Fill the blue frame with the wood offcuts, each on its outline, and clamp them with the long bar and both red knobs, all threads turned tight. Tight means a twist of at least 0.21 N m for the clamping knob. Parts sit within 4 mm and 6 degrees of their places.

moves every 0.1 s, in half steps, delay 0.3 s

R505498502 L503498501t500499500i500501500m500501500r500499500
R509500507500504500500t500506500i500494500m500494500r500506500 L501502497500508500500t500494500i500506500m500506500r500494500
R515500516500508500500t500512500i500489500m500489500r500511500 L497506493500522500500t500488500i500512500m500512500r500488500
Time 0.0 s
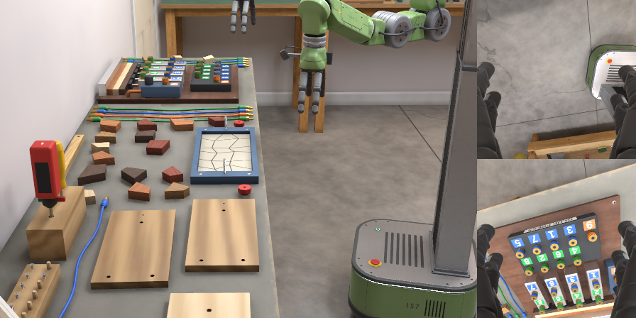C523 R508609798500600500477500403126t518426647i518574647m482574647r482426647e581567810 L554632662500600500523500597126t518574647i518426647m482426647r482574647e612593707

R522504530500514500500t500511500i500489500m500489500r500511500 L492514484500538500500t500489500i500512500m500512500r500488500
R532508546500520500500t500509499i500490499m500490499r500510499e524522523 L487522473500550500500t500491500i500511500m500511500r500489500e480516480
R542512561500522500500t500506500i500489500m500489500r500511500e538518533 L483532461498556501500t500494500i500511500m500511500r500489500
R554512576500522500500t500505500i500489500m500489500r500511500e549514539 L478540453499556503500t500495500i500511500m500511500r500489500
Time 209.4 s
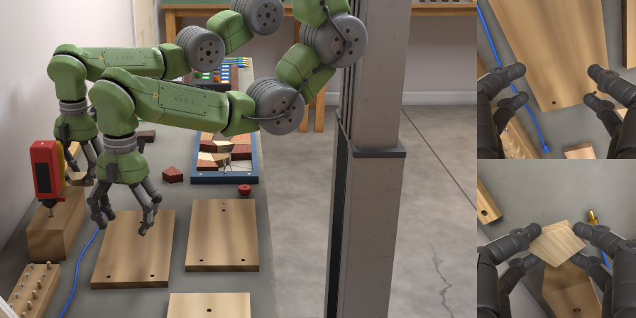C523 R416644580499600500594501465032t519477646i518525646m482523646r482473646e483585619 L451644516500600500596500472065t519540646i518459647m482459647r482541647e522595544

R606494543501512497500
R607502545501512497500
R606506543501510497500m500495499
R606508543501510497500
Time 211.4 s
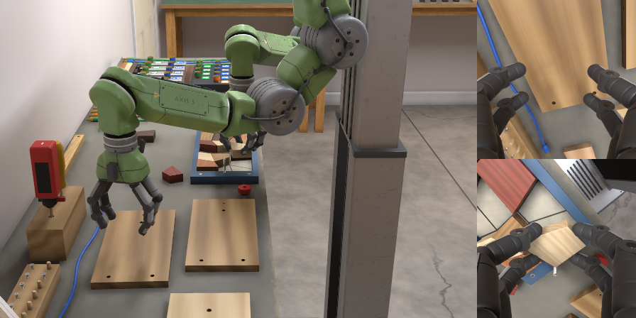C523 R506647617500600500575500434030t519478645i518525646m482522646r482473647e553597677 L452643516500600500596500472065t519540646i518459647m482459647r482541647e522596544

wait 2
R500500500
hold
R502502499501502502500
R504508499
R503514497501500504500
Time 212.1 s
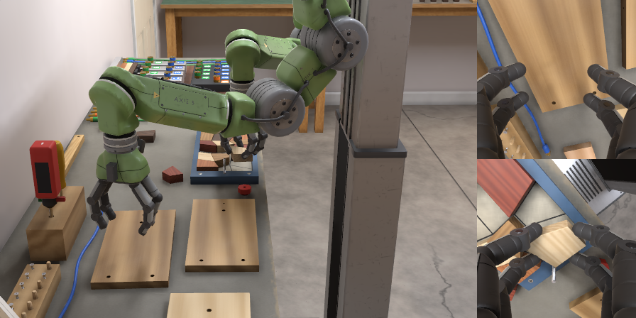C523 R506649617500600500576500435030t519478645i518525646m482522646r482473647e553597677 L452643516500600500596500472065t519540646i518459647m482459647r482541647e522596544

R502516499
R501516502
R499514503
R498512501
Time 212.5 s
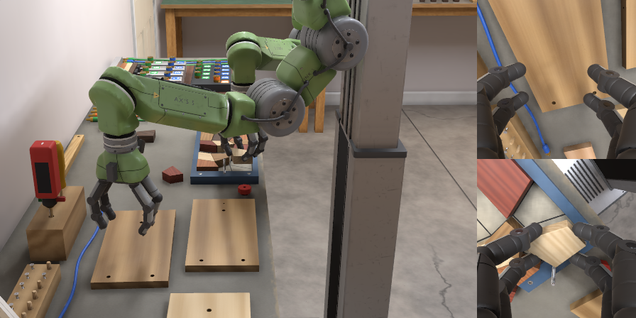C523 R507651616498600501575502434030t519478645i518525646m482522646r482473647e552597678 L452643516500600500596500472065t519540646i518459647m482459647r482541647e522596544

R500510500
R503508501497500499500
R502506499496500495500
R502506499495500493500
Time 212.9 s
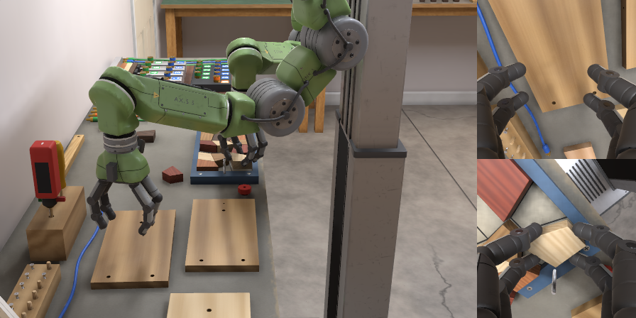C523 R506654617498600501575502434030t519478645i518525646m482522646r482473647e552598678 L452643516500600500596500472065t519540646i518459647m482459647r482541647e522596544

R502508499
R503508501
Rt499501500i500495499m500497499r500508498
Rt499500500i500496499m500498499r500506498
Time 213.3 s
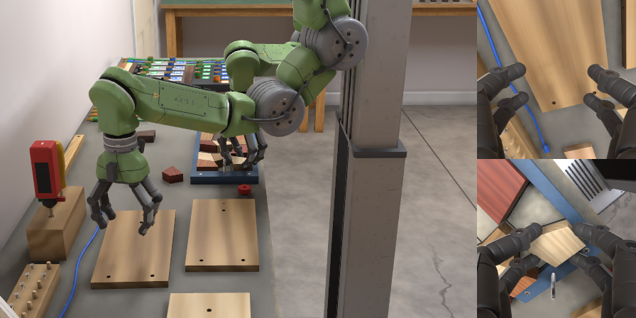C523 R507656616501600498575498434030t519478645i518524646m482522646r482473647e555598677 L452643516500600500596500472065t519540646i518459647m482459647r482541647e522596544

hold
hold
Rt500499500i500497499m500499500r500506499
Rt500495501i500502500m500504501r500501500
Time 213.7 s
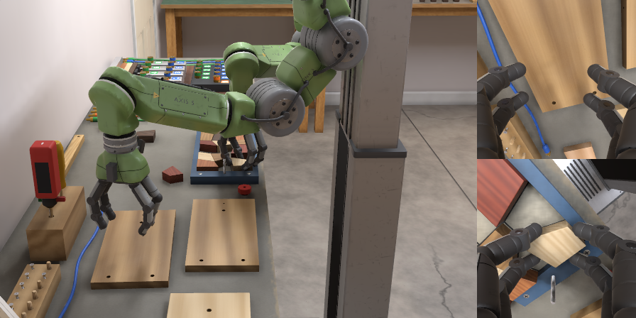C523 R507656616501600498575498434031t519478645i518525646m482522646r482472646e555598677 L452643516500600500596500472065t519540646i518459647m482459647r482541647e522596544

Rt500491501i500507500m500509501r500496500
Rt500490501i500508501m500511501r500494501
Rt500492500i500507500r500494500
Rt500496500i500504500
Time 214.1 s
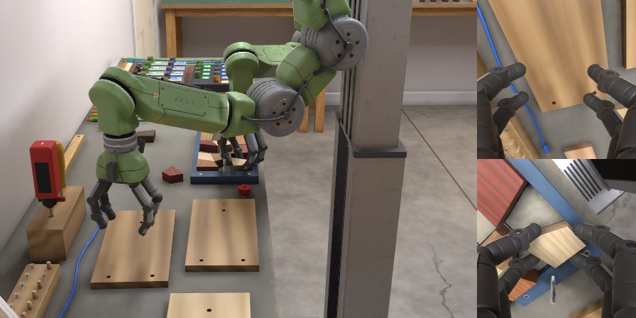C523 R507656616501600498575498434035t519475646i518526646m482524646r482472646e555598677 L452643516500600500596500472065t519540646i518459647m482459647r482541647e522596544

Rt500499500r500499500
hold
R500496500
R500488500
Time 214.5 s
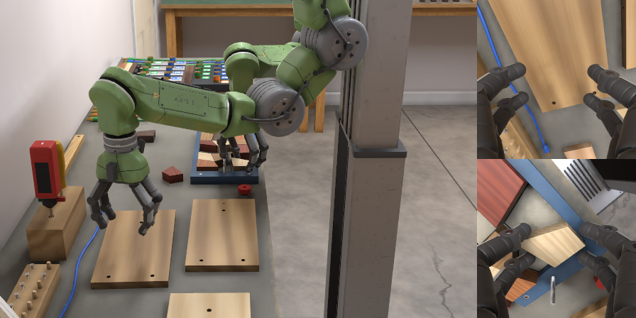C523 R507656617501600498575498434052t519466646i518534646m482534647r482466647e555598677 L452643516500600500596500472065t519540646i518459647m482459647r482541647e522596544

R500478500
R502464499
R497456499500498500500
R491456499500496500500e494500485
R467464498500494500500e494508462
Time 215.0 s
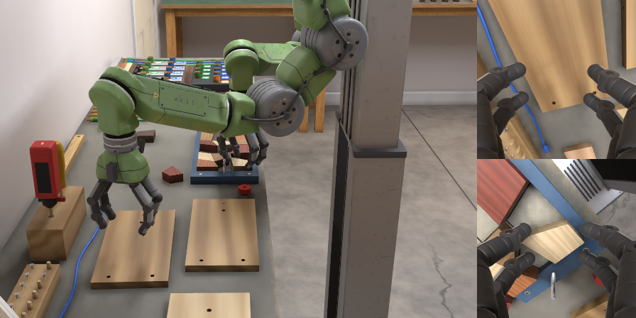C523 R507653617501600498575498434052t519466646i518534646m482534647r482466647e555597677 L452643516500600500596500472065t519540646i518459647m482459647r482541647e522596544

R428474495501494502500
R402486495503492501500
R393498496503490501500
R392504496501490502500
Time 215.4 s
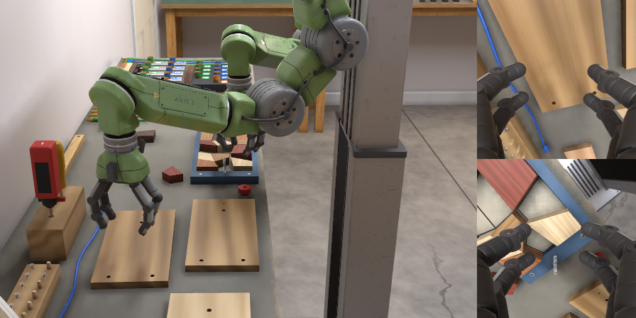C523 R501644616501600498577498437052t519466646i518534646m482534647r482466647e553598668 L452643516500600500596500472065t519540646i518459647m482459647r482541647e522596544

R392510496501492502500
R394512497501492502500
R394512497501490502500
R398512496501490504500
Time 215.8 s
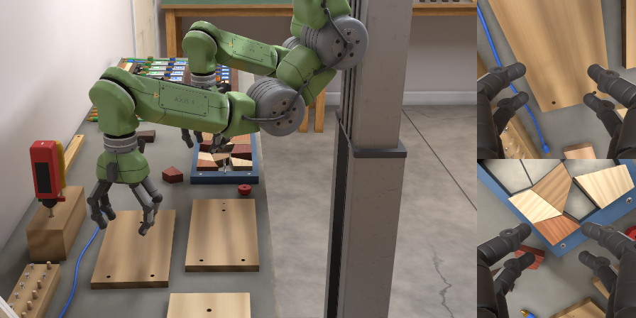C523 R475645615501600499582498442052t519466646i518534646m482534647r482466647e540601651 L452643516500600500596500472065t519540646i518459647m482459647r482541647e522596544

R404512494501490504500
R417512495501490504500
R435510497499492503500
R454508498499492503500
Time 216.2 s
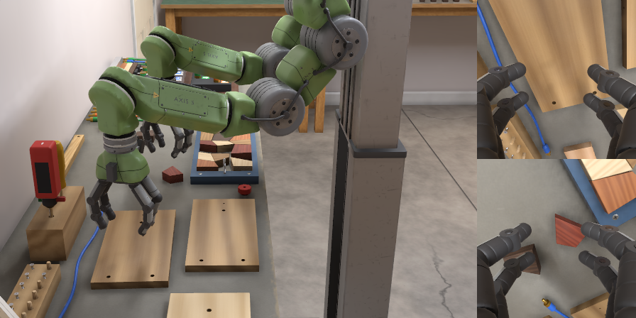C523 R455647615501600500585499447052t519466646i518534646m482534647r482466647e521602643 L451643516500600500596500472065t519540646i518459647m482459647r482541647e522596544

R471504498
R485502499501496502500
hold
hold
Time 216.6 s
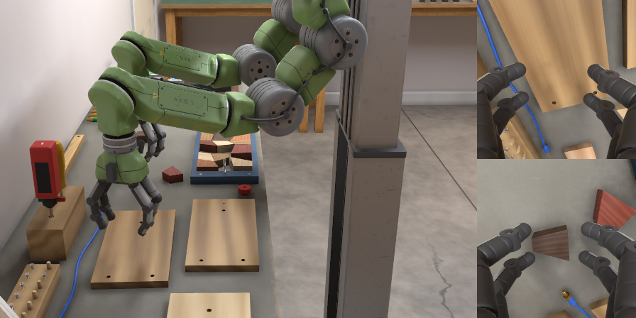C523 R441649614501600500588499453052t519466646i518534646m482534647r482466647e512602640 L451643516500600500596500472065t519540646i518459647m482459647r482541647e522596544

hold
R502498499
R502500499t500497500i500503500m500503500r500497500
R502512499t500493500i500507500m500507500r500493500
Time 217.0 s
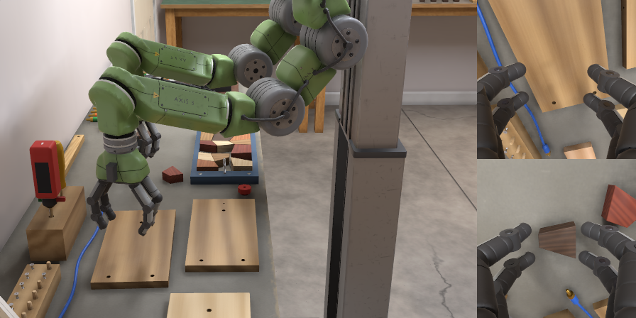C523 R440649614500600500589500454052t519466646i518534646m482534647r482466647e511602639 L452643516500600500596500472065t519540646i518459647m482459647r482541647e522596544

R503526501
R501536502
R501536502
R501530502
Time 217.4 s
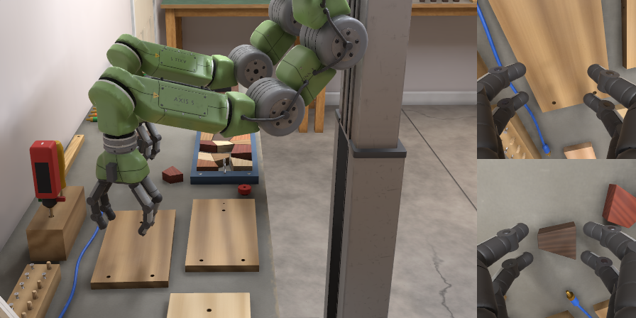C523 R440652614500600500589500454062t519461646i518539646m482539647r482461647e512603639 L452643516500600500596500472065t519540646i518459647m482459647r482541647e522596544

R503520501
R503510501
hold
hold
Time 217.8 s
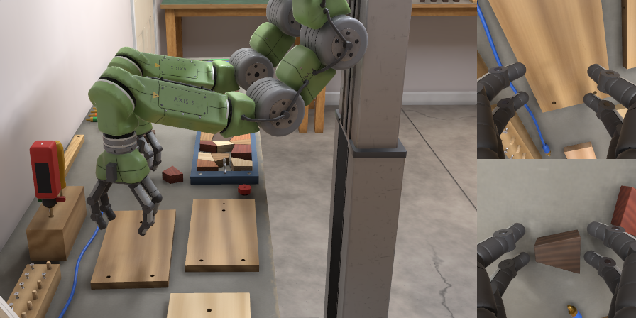C523 R440659614500600500589500454065t519459646i518541646m482540647r482460647e512604640 L451643516500600500596500472065t519540646i518459647m482459647r482541647e522596544

hold
Rt500505500i500495500m500495500r500505500
hold
Rt500505500i500495500m500495500r500505500
Rt500505500i500495500m500495500r500505500
Rt500501500i500499500m500498500r500502500
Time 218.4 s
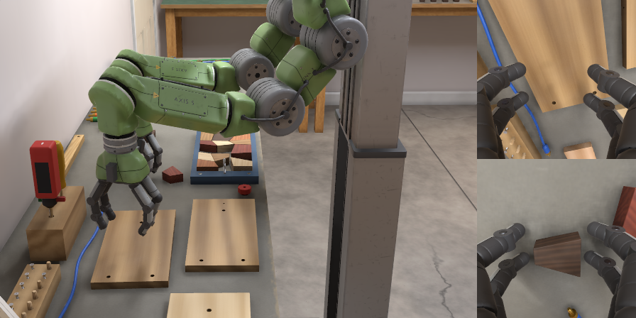C523 R440660614500600500589500454059t519463647i518538646m482537647r482462647e512605640 L452643516500600500596500472065t519540646i518459647m482459647r482541647e522596544

Rt500504499i500493499m500493499r500507499
Rt500505499i500492499m500491498r500509498
Rt500506499i500491499m500490498r500510498
hold
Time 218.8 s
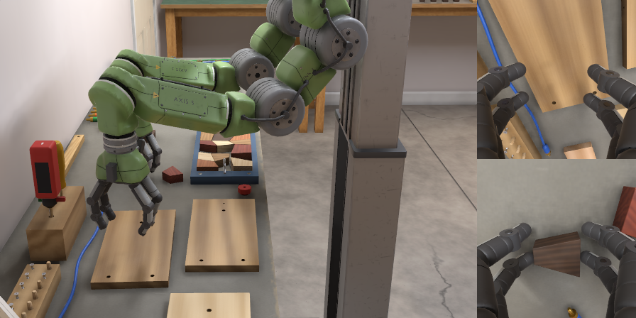C523 R440660614500600500589500454052t519466647i518534646m482535647r482465647e512605640 L452643516500600500596500472065t519540646i518459647m482459647r482541647e522596544

Rt500498501i500504501m500498500r500502500
R502494499m500497500
R502488499r500503500
R503476501m500496500r500504500
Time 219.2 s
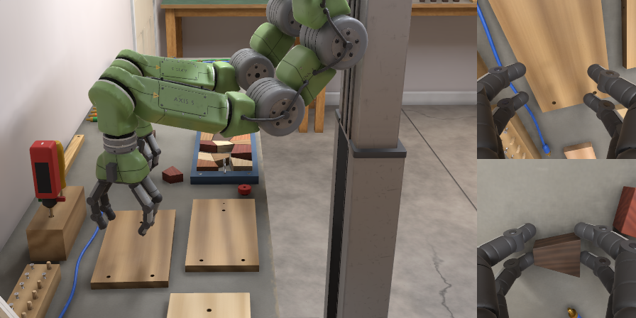C523 R440660614500600500589500454038t519472645i518526645m482534646r482466646e512605640 L452643516500600500596500472065t519540646i518459647m482459647r482541647e522596544

R503466501m500495500r500505500
R505460502500498500500
R515456505498494501500
R543462512497488499500m500494499r500506499
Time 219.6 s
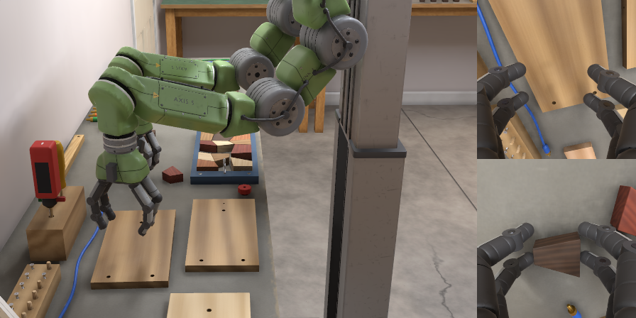C523 R440656614500600500589500454046t519469647i518531646m482534647r482466647e512603640 L452643516500600500596500472065t519540646i518459647m482459647r482541647e522596544

R581474523497486497500
R608486532495484498500m500493499r500507499
R618496534495484498500
R619500532496484495500r500508499
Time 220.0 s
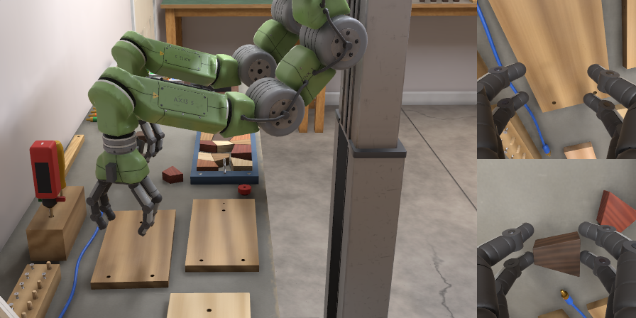C523 R446648615500600499591499459047t519469647i518531646m482534647r482466647e520602642 L451644516500600500596500472065t519540646i518459647m482459647r482541647e522596544

R617502532496482495500m500492498
R615502531495482498500
R613502532495484498500r500509498
R605502529494484496500m500491498
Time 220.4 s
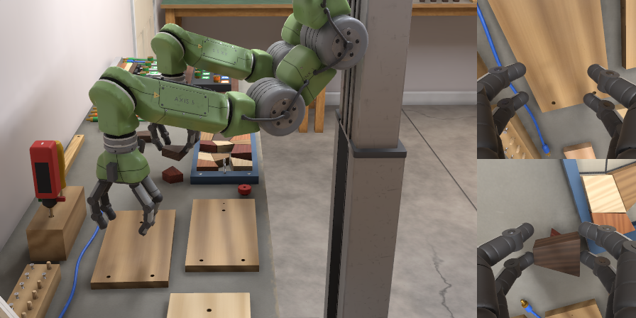C523 R471646622502600495595497470047t519469647i518531646m482534647r482466647e544600651 L452643516500600500596500472065t519540646i518459647m482459647r482541647e522596544

R593502525494484496500
R576504520495484498500r500509498
R560506516496484500500m500490498r500510498
R540506510497484499500
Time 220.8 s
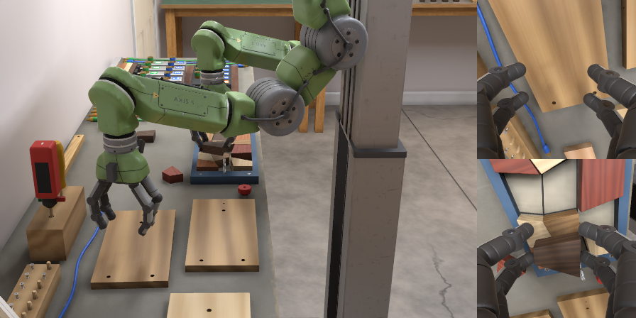C523 R497647629504599490599494485047t519469647i518531646m482534647r482466647e567594657 L452643516500600500596500472065t519540646i518459647m482459647r482541647e522596544

R524510506497488497500
R510508505m500489498r500511498
R503504503
Re499532503
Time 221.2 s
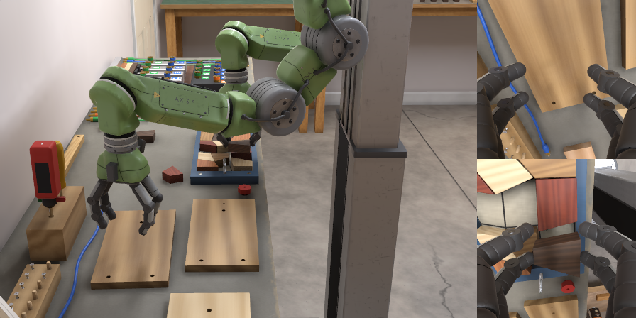C523 R506648631506599488600493496047t519469647i518531646m482534646r482466647e577589658 L452643516500600500596500472065t519540646i518459647m482459647r482541647e522596544

Rm500488498r500512498e497534503
Re497532503
Re497532503
Rm500487498e499534503
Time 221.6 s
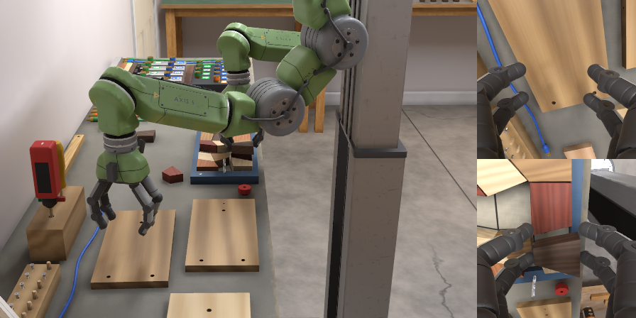C523 R507649632507599488600493496047t519469647i518531646m482534647r482467647e577589657 L452643516500600500596500472065t519540646i518459647m482459647r482541647e522596544

R499500498r500513498
Re496534506
Rm500487498e497532503
Rm500486498r500514497e499532503
Re499532503
hold
Rm500485497r500515497
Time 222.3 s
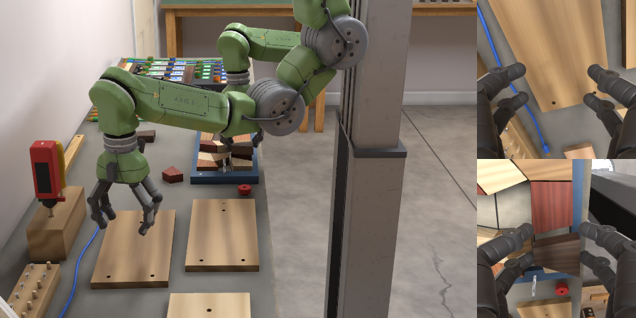C523 R507649631507599488600493496047t519469647i518531646m482533647r482467647e577589657 L452643516500600500596500472065t519540646i518459647m482459647r482541647e522596544

R500500500
R500504500
R501508502503500501500
R501508502m500484497r500516497e498510505
R501506502
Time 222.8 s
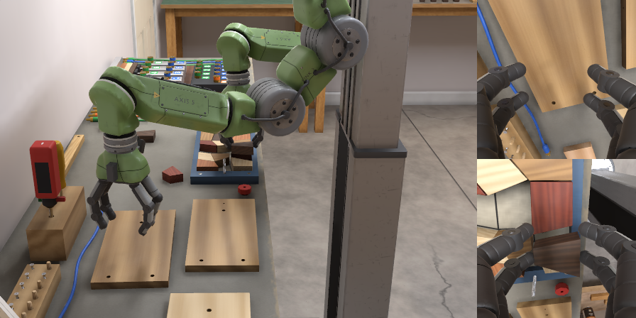C523 R506649631507599488600493496047t519469647i518531646m482533647r482467647e577589657 L452643516500600500596500472065t519540646i518459647m482459647r482541647e522596544

R497504503
R495502504m500484496
R496502501504500500500m500483496
R501504497508500503500r500517496
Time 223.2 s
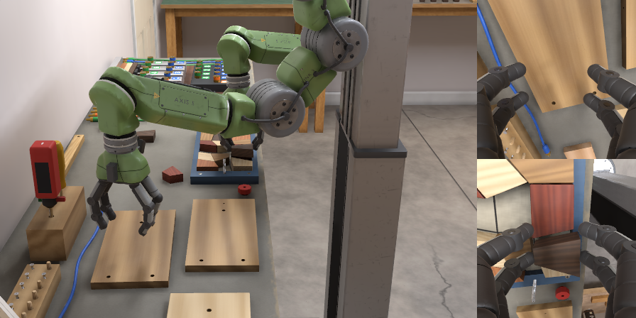C523 R506651632506599489600493496047t519469647i518531646m482533647r482467647e577590658 L452643516500600500596500472065t519540646i518459647m482459647r482541647e522596544

R503506497511500507500
R505508496514500508500m500483496
R501508497511500513500
R499506496508500514500m500482496r500518496
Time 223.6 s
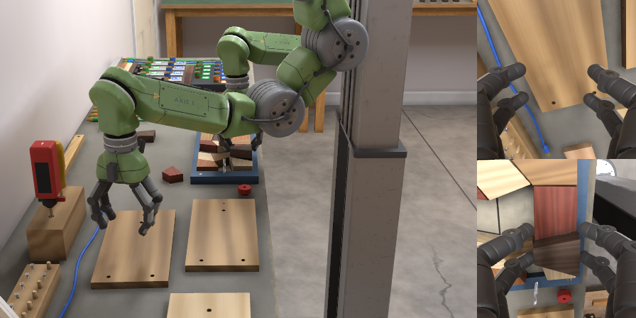C523 R506652632505600493600495496047t519469647i518531646m482533647r482467647e575591664 L452643516500600500596500472065t519540646i518459647m482459647r482541647e522596544

R499506496505500513500
R499508498502500510500
R504508500498500507500
R504506500500500504500m500482495r500519496
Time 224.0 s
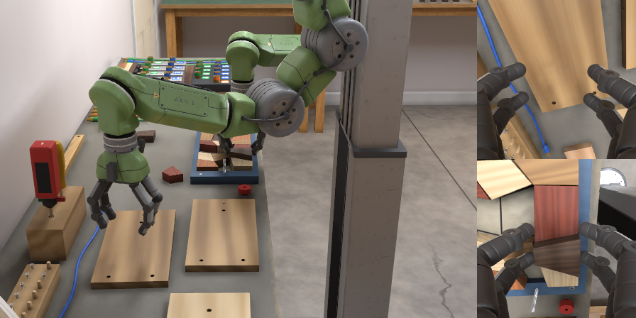C523 R506653631495600501600505496047t519469647i518531646m482533647r482467647e570591677 L452643516500600500596500472065t519540646i518459647m482459647r482541647e522596544

Rm500481495
hold
hold
Rt500494500i500507500m500487496r500514497
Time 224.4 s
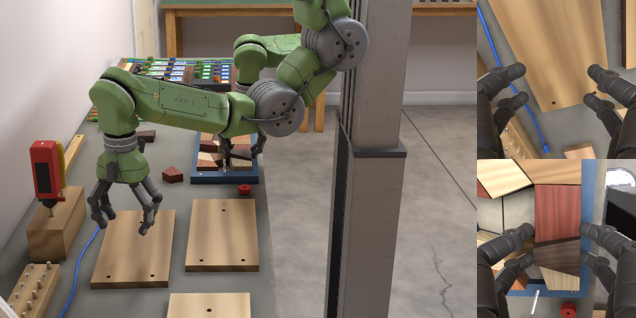C523 R506654631490600501599510496047t519469647i518532646m482533647r482467647e570589681 L452643516500600500596500472065t519540646i518459647m482459647r482541647e522596544

Rt500491500i500511500m500491497r500510497
Rm500492497r500509497
Ri500504500m500493498r500508498
Rm500494499r500507499
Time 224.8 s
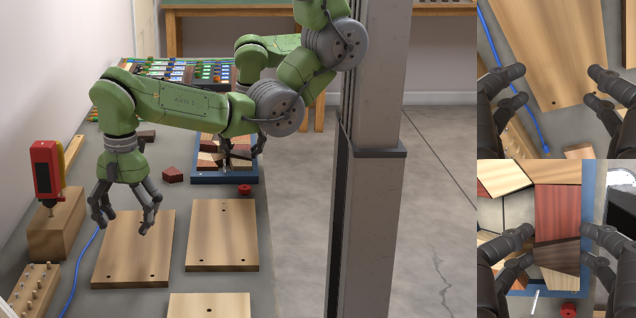C523 R506654631490600501599510496057t519464647i518537647m482533646r482466646e570589681 L452643516500600500596500472065t519540646i518459647m482459647r482541647e522596544

Ri500499500m500495499r500506499
Rm500497500r500504500
Ri500499500m500498500r500503500
Rm500499500r500502500
Rm500499500r500501501
Rm500500501r500500501
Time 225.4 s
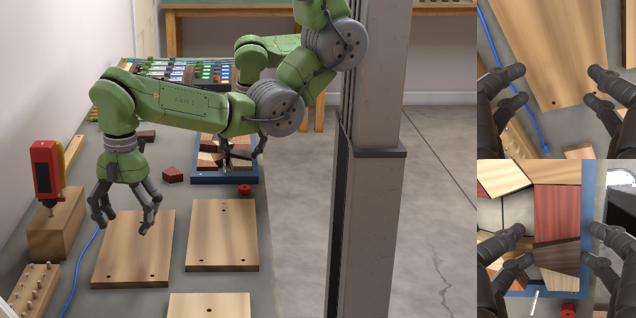C523 R506655631491600501599509496065t519460647i518541646m482534646r482466645e570590681 L452643516500600500596500472065t519540646i518459647m482459647r482541647e522596544

Rm500501501r500499501
Rm500502500r500498501
Rm500502500r500497501
Rm500503500r500496501
Rm500503500r500495501
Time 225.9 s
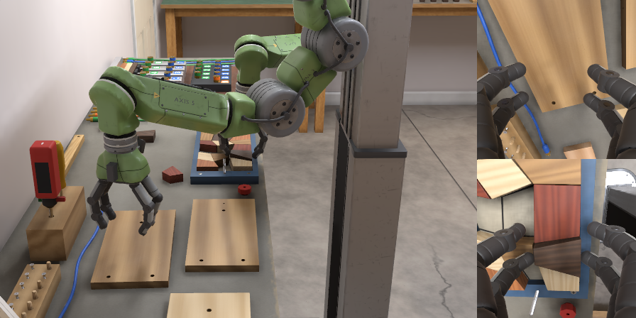C523 R506655631491600501599509496065t519460647i518541647m482536647r482466646e570589681 L452643516500600500596500472065t519540646i518459647m482459647r482541647e522596544

Rr500494501
Rr500493501
Rr500492501
R500502500r500492501
Rr500493501
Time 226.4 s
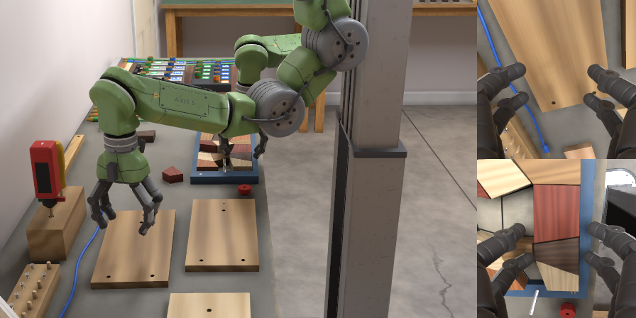C523 R506655631491600501599509496065t519460647i518541647m482539646r482464646e570589681 L452643516500600500596500472065t519540646i518459647m482459647r482541647e522596544

hold
hold
hold
R500494500
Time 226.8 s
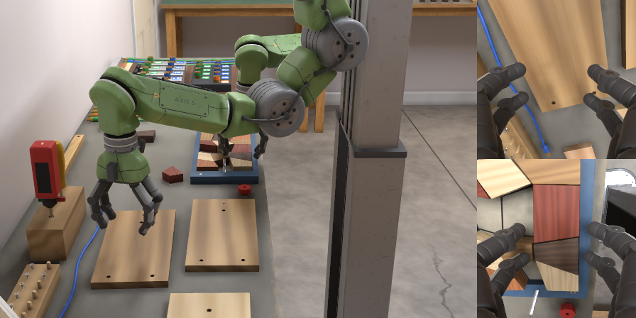C523 R506655631491600501599509496065t519460647i518540647m482540646r482459647e570589681 L452643516500600500596500472065t519540646i518459647m482459647r482541647e522596544

R500484500r500497500e501508497
R500470500r500501499
R498464501r500503499
R480474503500510500500r500503500
R453492507498524501500r500502500
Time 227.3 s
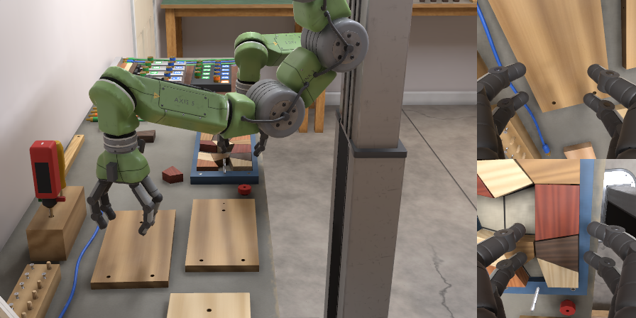C523 R506651631491600501599509496065t519460647i518540647m482540646r482456647e570590681 L452643516500600500596500472065t519540646i518459647m482459647r482541647e522597544

R420500513497536499500
R394502519497542499500r500501500
R380502522497546499500
R379500525497546499500
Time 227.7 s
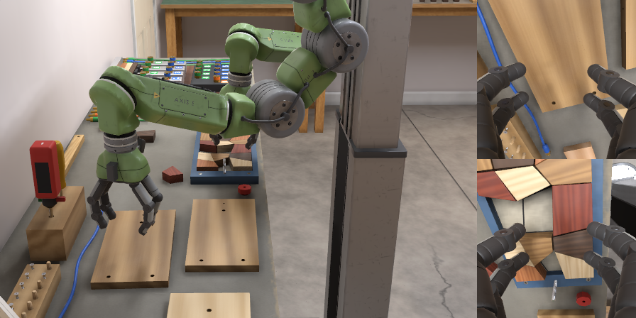C523 R496648633492600501598508480065t519460647i518540647m482540646r482459647e570595665 L452643516500600500596500472065t519540646i518459647m482459647r482541647e522597544

R381500524500546500500
R383500525500546500500
R385500531497546499500
R392500541497546499500
